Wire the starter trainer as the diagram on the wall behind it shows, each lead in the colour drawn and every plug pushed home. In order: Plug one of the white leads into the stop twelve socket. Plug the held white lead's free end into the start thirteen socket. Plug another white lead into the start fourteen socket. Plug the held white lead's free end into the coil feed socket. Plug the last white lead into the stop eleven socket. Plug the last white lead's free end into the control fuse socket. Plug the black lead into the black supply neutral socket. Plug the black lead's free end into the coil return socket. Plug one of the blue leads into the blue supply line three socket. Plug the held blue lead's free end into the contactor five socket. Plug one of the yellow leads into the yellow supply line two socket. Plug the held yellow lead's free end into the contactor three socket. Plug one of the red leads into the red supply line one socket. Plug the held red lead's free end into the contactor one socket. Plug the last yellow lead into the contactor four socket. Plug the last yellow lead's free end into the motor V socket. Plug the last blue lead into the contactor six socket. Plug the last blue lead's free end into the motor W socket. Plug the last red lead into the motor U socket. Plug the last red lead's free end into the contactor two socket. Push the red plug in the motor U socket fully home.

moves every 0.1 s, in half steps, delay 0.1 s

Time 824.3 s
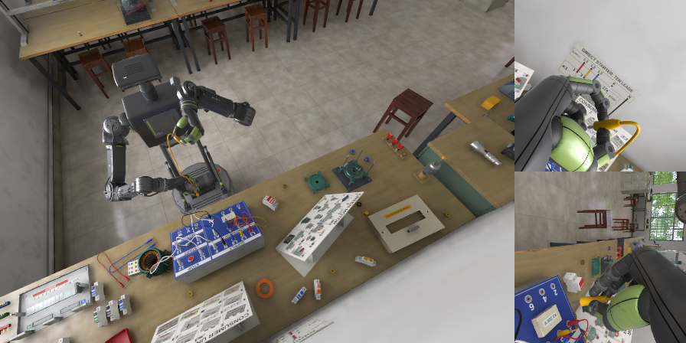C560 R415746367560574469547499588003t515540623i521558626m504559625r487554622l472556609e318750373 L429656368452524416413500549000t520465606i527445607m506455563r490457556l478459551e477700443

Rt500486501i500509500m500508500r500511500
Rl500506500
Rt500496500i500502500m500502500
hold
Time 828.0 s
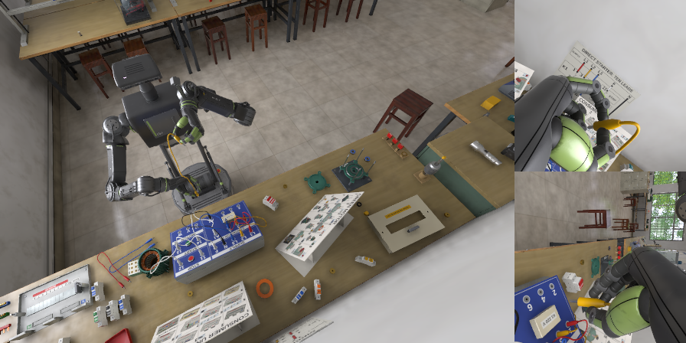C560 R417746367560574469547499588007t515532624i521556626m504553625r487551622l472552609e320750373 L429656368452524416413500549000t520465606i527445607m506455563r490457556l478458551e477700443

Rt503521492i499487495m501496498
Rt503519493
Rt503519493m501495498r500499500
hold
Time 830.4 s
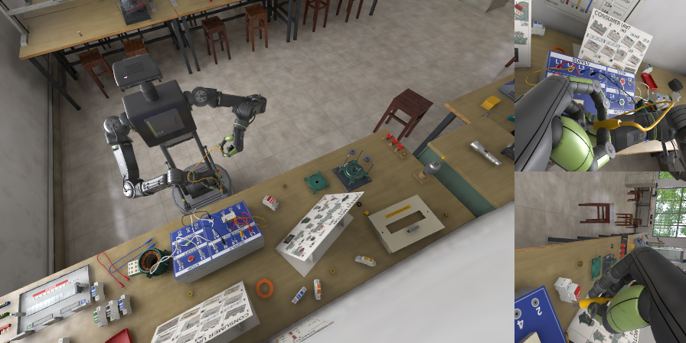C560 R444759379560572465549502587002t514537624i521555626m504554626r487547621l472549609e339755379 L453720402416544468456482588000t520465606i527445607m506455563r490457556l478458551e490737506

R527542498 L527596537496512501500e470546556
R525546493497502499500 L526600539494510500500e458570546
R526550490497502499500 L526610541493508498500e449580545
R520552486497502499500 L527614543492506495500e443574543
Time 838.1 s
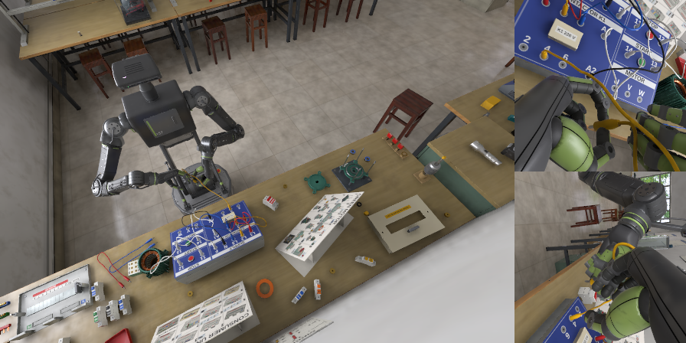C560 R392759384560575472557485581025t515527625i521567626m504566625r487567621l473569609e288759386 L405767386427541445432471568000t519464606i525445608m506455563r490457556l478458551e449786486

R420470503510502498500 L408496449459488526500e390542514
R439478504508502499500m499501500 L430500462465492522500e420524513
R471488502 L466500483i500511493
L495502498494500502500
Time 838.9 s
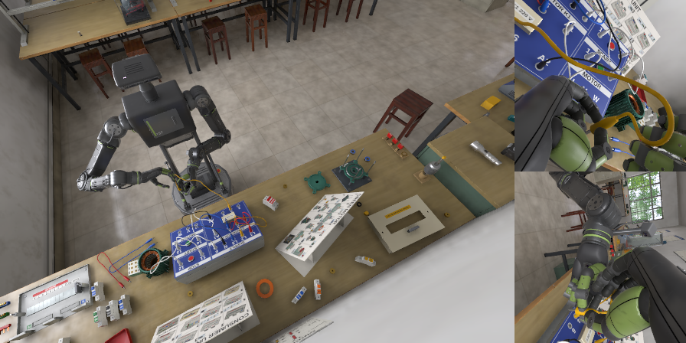C560 R380755385560577476558480579025t515527625i521567626m504567625r487567621l473569609e275755390 L390766377427517434432478570000t518464605i519444608m506455563r490457556l478458551e433791487

L501500504
hold
hold
L503498503
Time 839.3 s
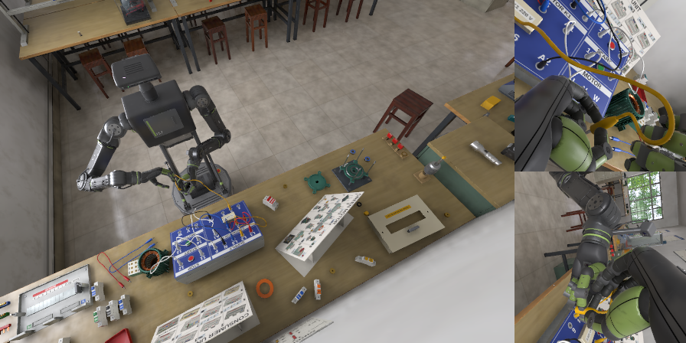C560 R380755385560577476558480579025t515527625i521567626m504567625r487567621l473569609e275755390 L390766377427517434432478570000t518464605i519444608m506455563r490457556l478458551e433791488

hold
hold
hold
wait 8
Lt500490495
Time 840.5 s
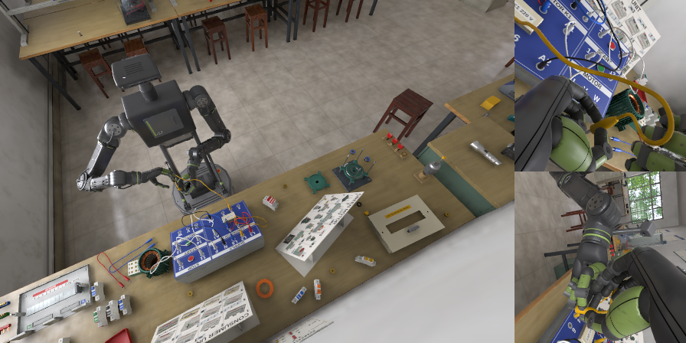C560 R380755385560577476558480579025t515527625i521567626m504567625r487567621l473569609e275755390 L390766377427517434432478570000t518464605i519444608m506455563r490457556l478459551e434791488

hold
hold
hold
hold
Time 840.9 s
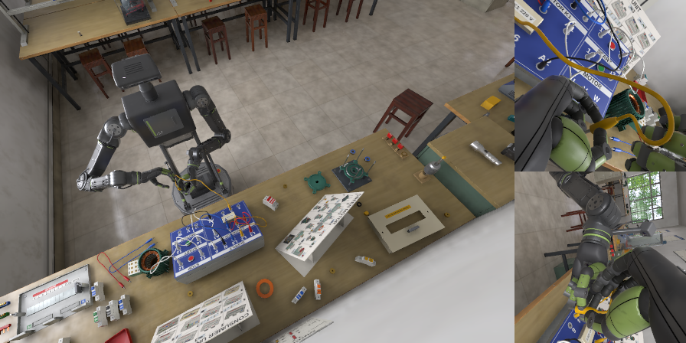C560 R380755385560577476558480579025t515527625i521567626m504567625r487567621l473569609e275755390 L390766377427517434432478570000t517464605i519444608m506455563r490457556l478458551e434791488

hold
hold
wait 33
R492490507498500501500
R483480513495502504500
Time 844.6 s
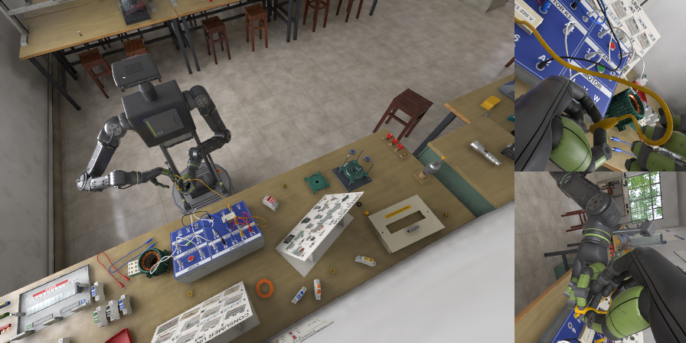C560 R379754385559577476558481579025t515527625i521567626m504567625r487567621l473569609e275754390 L390766377427517434432478570000t517464605i519444608m506455563r490457556l478459551e434791488

R479476517493502505500 L501498502
R481478518493500505500t500495500i500506500m500505500r500506500l500506500
R494484517t500485500i500515500m500515500r500516500l500515500
R505490518499500503500r500513500
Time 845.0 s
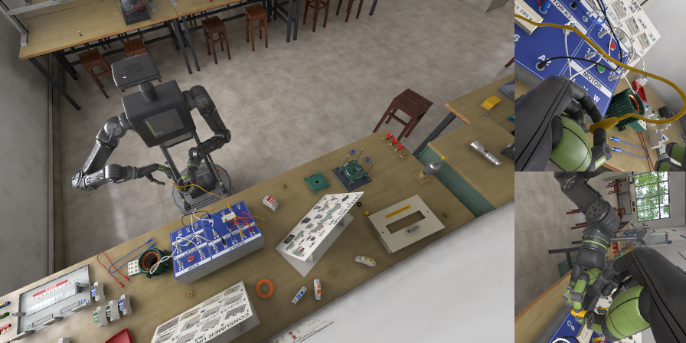C560 R375750388557577472559486580036t515521625i521573626m504573625r487573621l473576609e272750389 L390766377427517434432478570000t517464605i519444608m506455563r490457556l478459551e434791488

R511492517r500509500
R512494515
R513498512
R516500509
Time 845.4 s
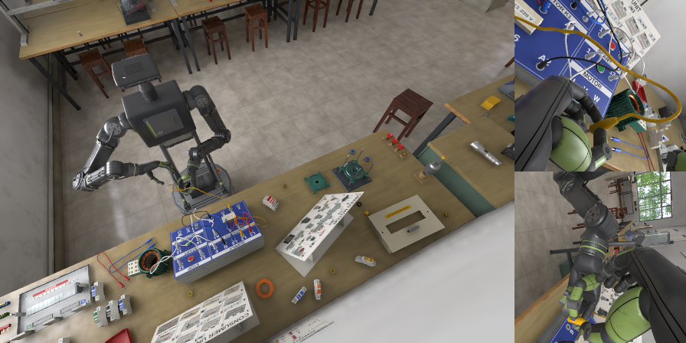C560 R377749391556578472559486579055t515512625i521582626m504582625r487582621l473584609e275751388 L390766377427517434432478570000t517464605i519444608m506455563r490457556l478458551e434791488

R517504506
R517504504
R512502504
hold
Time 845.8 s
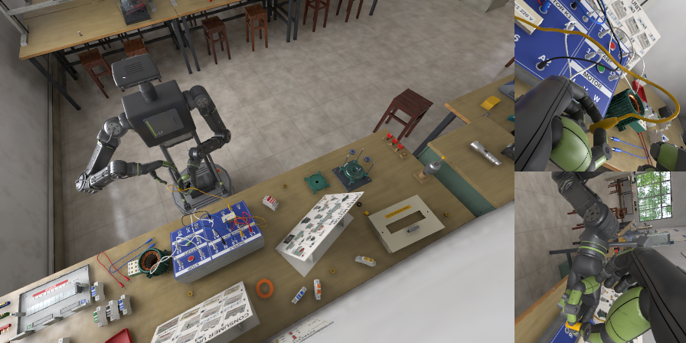C560 R380750391557577472559486580055t515512625i521582626m504582625r487582621l473584609e278752386 L390766377427517434432478570000t517464605i519444608m506455563r490457556l478459551e434791488

R501498502
hold
R500500500t500507500i500494500m500494500r500494500l500493500
R506508493499500498500t500513500i500488500m500488500r500488500l500487500
R512516487500500496500i500488500m500488500r500488500l500487500
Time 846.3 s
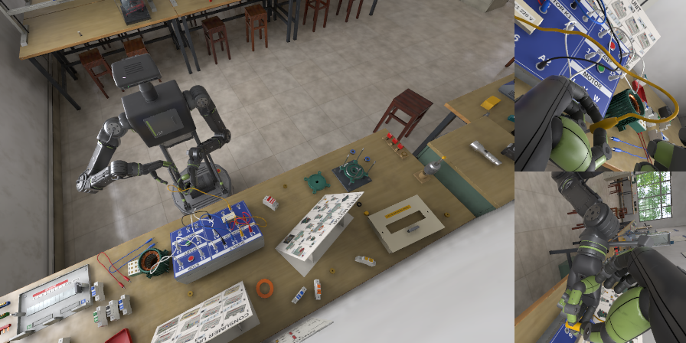C560 R381751390557577472559486580044t515517625i521576626m504576625r487577622l473577609e278753387 L390766377427517434432478570000t517464605i519444608m506455563r490457556l478458551e434791488

R513520484500500494500t501501500i500499500m500499500r500494500l500495500
R513522484500500494500t501506498i500496499m500499499r500496500l500497500
R513520482t500503500i500496500m500496500r500497500
R513518482499500498500m500495500
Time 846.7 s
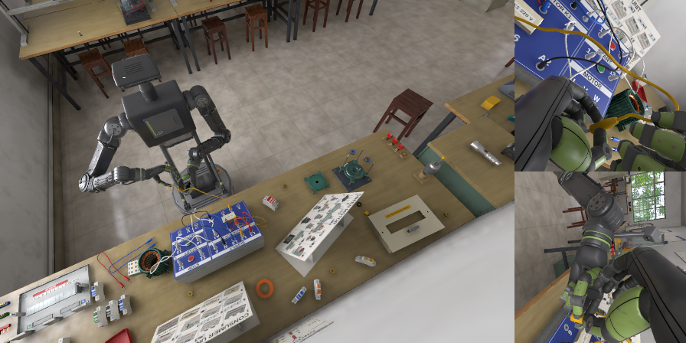C560 R383756387560575472558483580030t515525624i521569625m504571625r487568622l473570609e278756389 L390766377427517434432478570000t517464605i519444608m506455563r490457556l478459551e434791488

R513518484499500498500t500502500m500496500
R513516484t501507499i500496499
R515512484t500501500i500499500m499500500
R515510484i501500500m500499500
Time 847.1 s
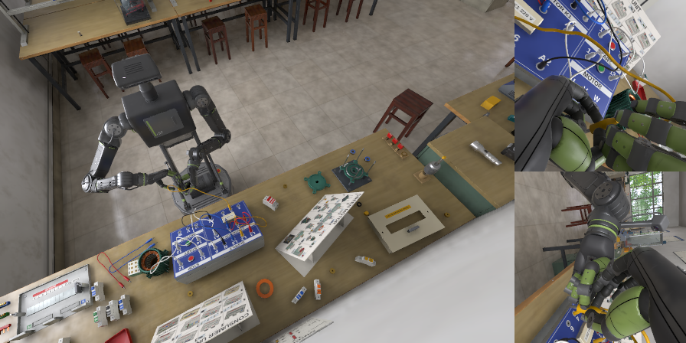C560 R386760383561574472558483580022t516529624i521565625m504567625r487567621l473570609e281758389 L390766377427517434432478570000t516464605i519444608m506455563r490457556l478459551e434791488

R518510485i501502500
R518506487 Lt500490495i502512493
R512502493
hold
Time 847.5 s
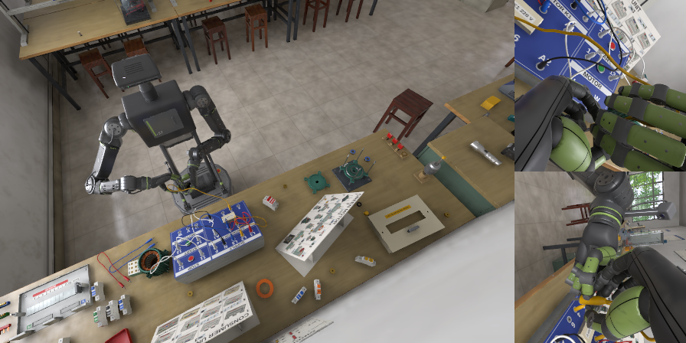C560 R390761379561575472558483580025t515527624i522567625m504566625r487567621l473570609e284760388 L390766377427517434432478570000t515463605i524445608m506455563r490457556l478459551e434791488

R501498502 Li497508495
hold
hold
Lt504491495i499510494
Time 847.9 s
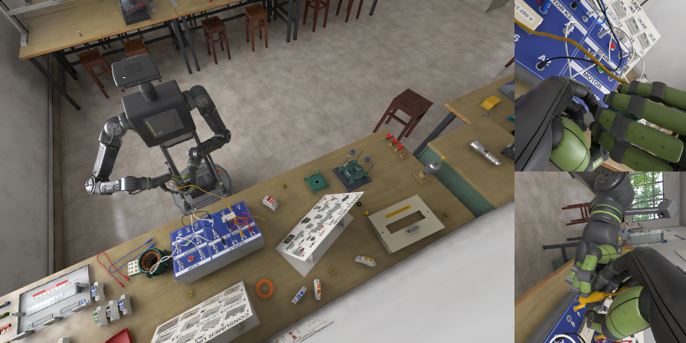C560 R390761379561574472558483580025t515527624i522567625m504566625r487567621l473570609e284760388 L390766377427517434432478570000t514463605i520444608m506455563r490457556l478458551e434791488

hold
hold
hold
hold
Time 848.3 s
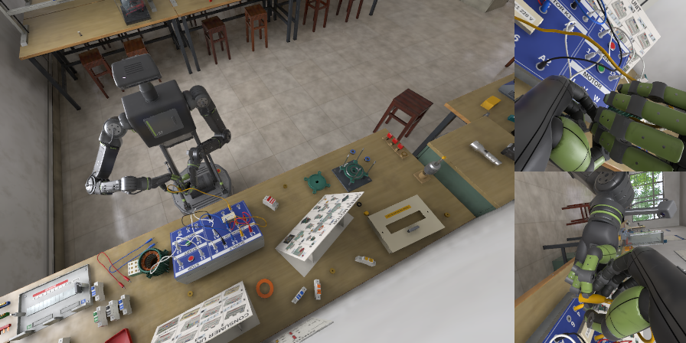C560 R390761379561574472558483580025t515527624i522567625m504566625r487567621l473570609e284760388 L390766377427517434432478570000t515464605i518444608m506455563r490457556l478458551e434791488

hold
R500498504
R498496507t500505500i499496500m500496500r500495500l500495500
hold
Rt500505500i500496500m500496500r500495500l500495500
Rt500504500i500496500m500496500r500495500l500496500
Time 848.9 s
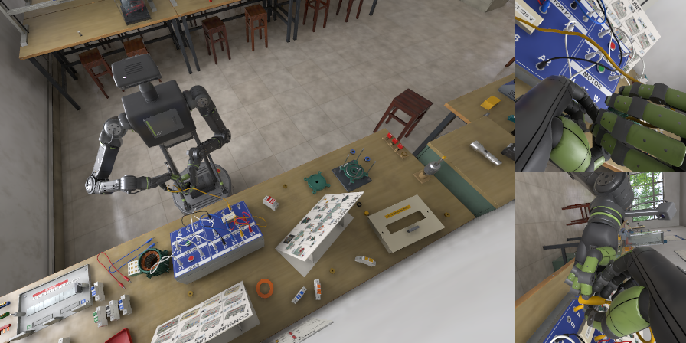C560 R389761380561574472558483580017t515531624i521564625m504563625r487563621l473566609e284760388 L390766377427517434432478570000t515464605i519444608m506455563r490457556l478458551e434791488

Rt500504500i500496500m500496500r500495500l500496500
Rt500504500i500495500m500496500r500495500l500496500
Rt500504500i500494500m500496500r500495500l500496500
Rt499500500i500494500m500496500r500495500l500496500
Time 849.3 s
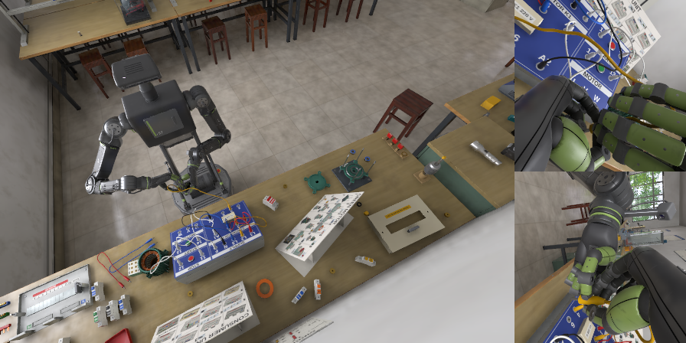C560 R389761380561574472558483580010t515535625i521561626m504558625r487557622l472561609e284760388 L390766377427517434432478570000t515464605i519444608m506455563r490457556l478459551e434791488

Rt500499500i500493499m500495500r500495500l500496500
Ri500491499m500495500l500496500
Ri500491499m500495500l500496500
Rt500509497i499493497m500500499r500498500l500495500
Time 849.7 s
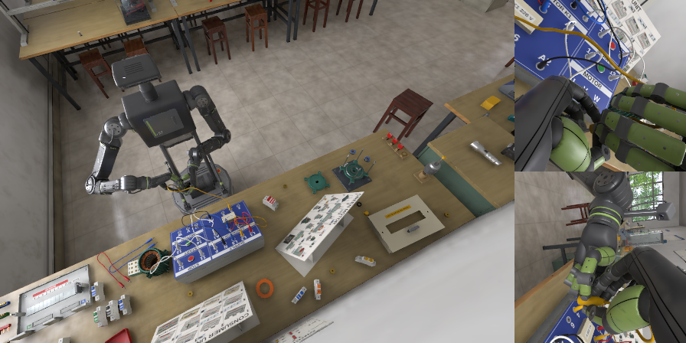C560 R389761380561574472558483580007t515533625i521558627m504553626r487552622l472556609e284760388 L390766377427517434432478570000t515464605i519444608m506455563r490457556l478458551e433791488

Rt501518494i499490495m500499498
Rt502524491i499487493m500497497
Rt502521492i499485494
Rt503518493m500495498 Lt504490495i502511494
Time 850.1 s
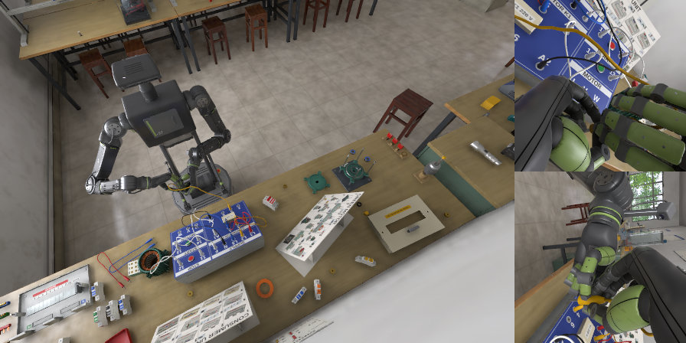C560 R389761380561574472558483580002t515538623i522559626m504553625r487550622l472551609e284760388 L390766377427517434432478570000t515464605i519444608m506455563r490457556l478458551e433791488

Ri498483494
hold
hold
hold
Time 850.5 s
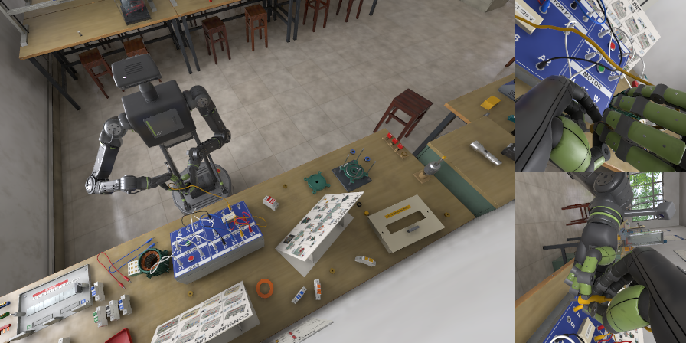C560 R389761380561574472558483580002t515538624i520559627m504553625r487550622l472551609e284760388 L390766377427517434432478570000t515464605i519444608m506455563r490457556l478458551e434791488

Lt503490496i502510495
Lt502496498i501505497
Lt500501500i499500500
Lt500503501i499498500
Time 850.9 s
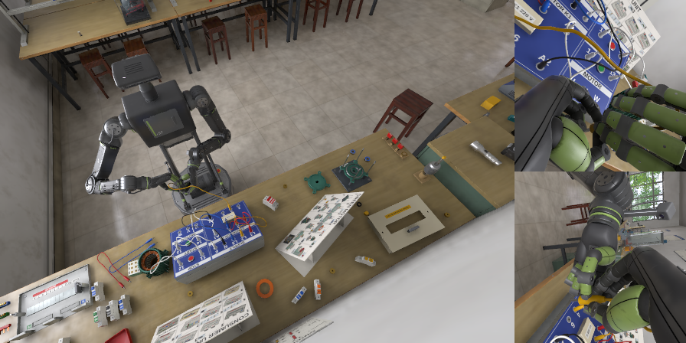C560 R389761380561574472558483580002t515538624i520559627m504553625r487550622l472551609e284760388 L390766377427517434432478570000t515464606i519444608m506455563r490457556l478459551e434791488

Lt500504501i499496500
Lt501508501i499490499m500501504r500501502l500501501
Lt502510502i499490499m500500506r500502506l501502505
Lt502506500i499494499m500500506r500501504l501501504
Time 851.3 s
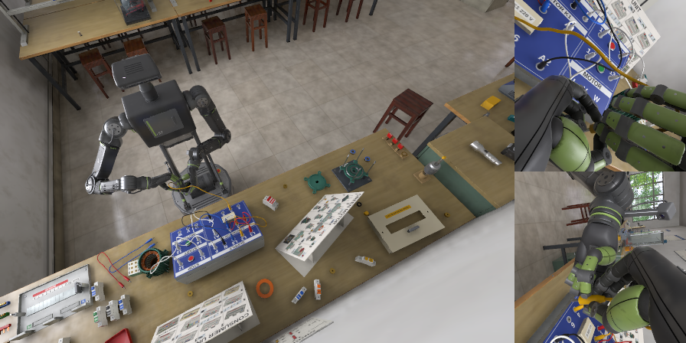C560 R389761380561574472558483580002t515539623i520559627m504552624r487550622l472551609e284760388 L390766377427517434432478570010t515471607i518436608m506456565r490458557l478459551e434791488

Lt502500499i500499500m500500506r500502504l501501506
L507506506t501497499i500501500m500501505r500501505
L513516512m500501504l500501504
Rt502517494i500482493 L527518522502500499500i500501500l500500502
